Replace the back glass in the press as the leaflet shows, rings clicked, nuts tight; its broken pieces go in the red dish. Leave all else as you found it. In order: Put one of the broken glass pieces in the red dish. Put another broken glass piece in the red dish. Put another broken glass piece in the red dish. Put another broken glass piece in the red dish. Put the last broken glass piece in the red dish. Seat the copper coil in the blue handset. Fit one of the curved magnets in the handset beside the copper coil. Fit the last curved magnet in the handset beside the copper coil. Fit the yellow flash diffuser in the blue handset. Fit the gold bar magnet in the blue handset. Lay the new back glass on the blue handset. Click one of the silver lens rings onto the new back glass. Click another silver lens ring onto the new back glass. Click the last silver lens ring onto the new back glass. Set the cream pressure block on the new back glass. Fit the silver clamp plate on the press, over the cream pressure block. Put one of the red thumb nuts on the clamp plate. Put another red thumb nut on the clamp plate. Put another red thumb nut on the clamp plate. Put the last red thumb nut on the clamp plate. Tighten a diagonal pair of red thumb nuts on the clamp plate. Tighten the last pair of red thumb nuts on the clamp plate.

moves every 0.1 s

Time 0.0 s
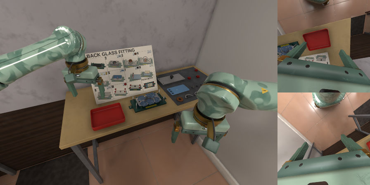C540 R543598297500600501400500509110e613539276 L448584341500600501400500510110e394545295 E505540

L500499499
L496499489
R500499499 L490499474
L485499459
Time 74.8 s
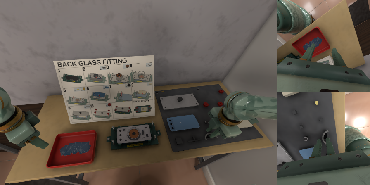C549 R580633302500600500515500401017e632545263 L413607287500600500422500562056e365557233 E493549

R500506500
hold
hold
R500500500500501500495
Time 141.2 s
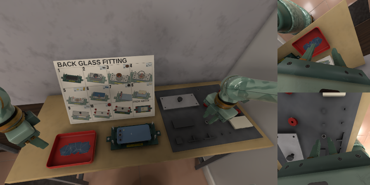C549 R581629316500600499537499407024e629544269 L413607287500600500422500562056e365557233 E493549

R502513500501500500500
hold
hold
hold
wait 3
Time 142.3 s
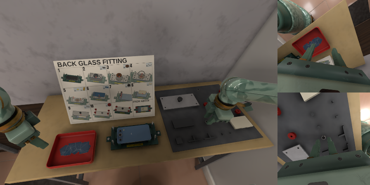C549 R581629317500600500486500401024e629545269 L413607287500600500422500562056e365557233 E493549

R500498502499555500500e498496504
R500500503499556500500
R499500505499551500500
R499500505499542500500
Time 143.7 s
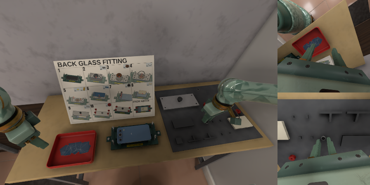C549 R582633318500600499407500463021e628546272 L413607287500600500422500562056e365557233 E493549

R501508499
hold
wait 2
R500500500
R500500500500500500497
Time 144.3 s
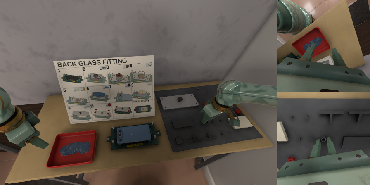C549 R582635318500600500407500463021e628546272 L413607287500600500422500562056e365557233 E493549

hold
R500499499500500500497
hold
R500500500501500500497
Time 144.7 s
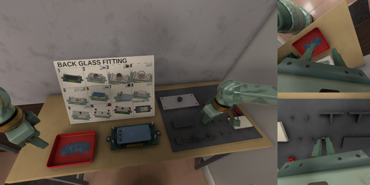C549 R582635318500600499407500463016e628546272 L413607287500600500422500562056e365557233 E493549

hold
R500500500500500500497
hold
hold
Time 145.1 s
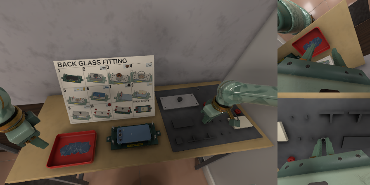C549 R582635318500600500407500463014e628546272 L413607287500600500422500562056e365557233 E493549

R497484499
R492468498500501500500
R476463496500503500500
R459466494499503500500e490489519
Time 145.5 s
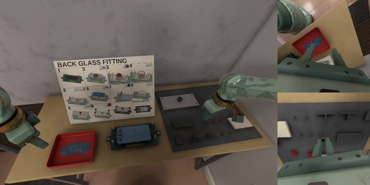C549 R577624318500600501406500465014e628543272 L413607287500600500422500562056e365557234 E493549

R446479493499503500500e480490533
R439492492499504500500e471496541
R437498491499505500500
R437499491500505500500
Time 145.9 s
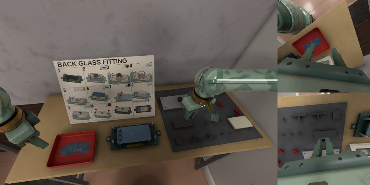C549 R551618314500600500404500470014e616541288 L413607287500600499422500562056e365557233 E493549

R437499491500505500500
R436499491500505500500
R436499491500505500500
R437500492500505501500
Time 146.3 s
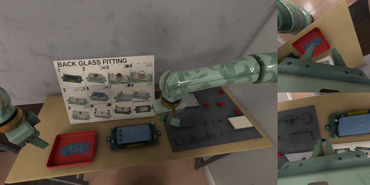C549 R526618311501600500403501477014e592541305 L413607287500600499422500562056e365557233 E493549

R435500492500505501500
R436499492500504501500
R437499492500504501500
R441500492501504501500
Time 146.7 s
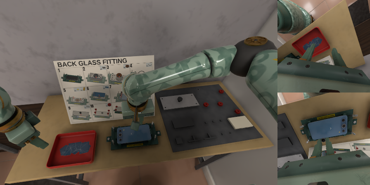C549 R495618306501600499401501485014e564541312 L413607287500600499422500562056e365557233 E493549

R450507493501503501500
R462514495
R479520497500501501500
R494521500
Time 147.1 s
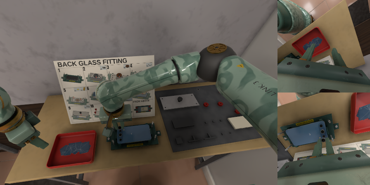C549 R478624304501600500401501488014e547545311 L413607287500600500422500562056e365557233 E493549

R500514500
R501504500
hold
hold
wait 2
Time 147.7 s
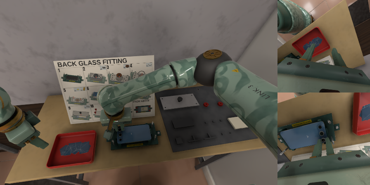C549 R478627304500600500401500488014e547548311 L413607287500600500422500562056e365557233 E493549

hold
R501502500
R501503500
R500504500
R500504500
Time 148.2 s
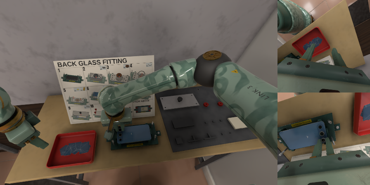C549 R478628304500600500401500488014e547549311 L413607287500600500422500562056e365557233 E493549

R500503499
hold
hold
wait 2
R500500500500500500504
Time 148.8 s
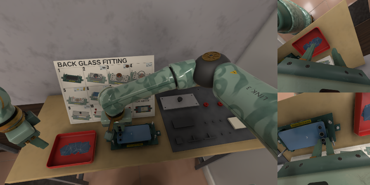C549 R478629304500600500401500488014e547549311 L413607287500600500422500562056e365557233 E493549

hold
hold
hold
R500498499
R500494499
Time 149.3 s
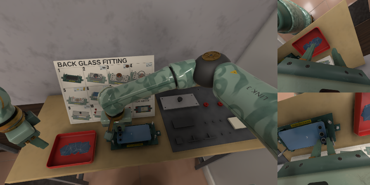C549 R478629304500600500401500488018e547549311 L413607287500600500422500562056e365557233 E493549

R500493500
R501496500
hold
hold
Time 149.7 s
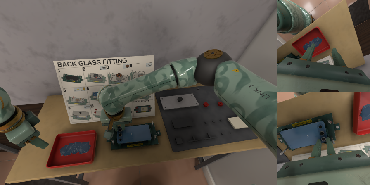C549 R478627304500600500401500488018e547548311 L413607287500600500422500562056e365557233 E493549

R500499500500500500482
hold
hold
R500500499
hold
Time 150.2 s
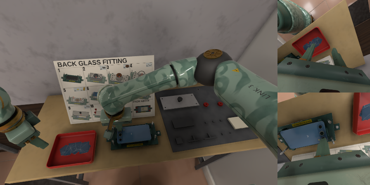C549 R478627304500600500401500488000e547548311 L413607287500600500422500562056e365557233 E493549

R501502497
R501504496
R501504497
R500505499
